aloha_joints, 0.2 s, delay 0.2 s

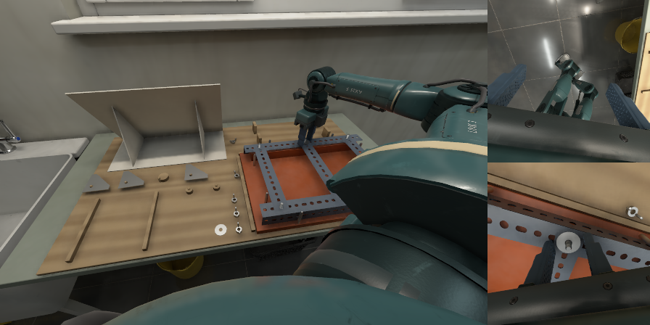R joints 77 87 -82 84 -90 84 -3, 385 -571 84, 0 0 -100, 1 -100 0, 40. L joints 170 86 -135 126 -65 115 -98, 278 366 289, 1 0 -100, 62 -78 1, 110. Torso joints 424. Base. Head -39 43. Camera 94 -52 487, 57 -46 -68, -63 -78 0
[2.963, 1.502, -2.349, 2.194, -1.129, 2.005, -1.714, 1.00, 1.338, 1.511, -1.439, 1.469, -1.579, 1.473, -0.052, 0.36, 0.424, 0.000, 0.000, 0.000, -0.680, 0.750]

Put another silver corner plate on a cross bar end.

[2.963, 1.502, -2.349, 2.194, -1.130, 2.005, -1.714, 1.00, 1.404, 1.501, -1.362, 1.510, -1.589, 1.614, -0.113, 0.72, 0.424, 0.000, 0.000, 0.000, -0.680, 0.750]
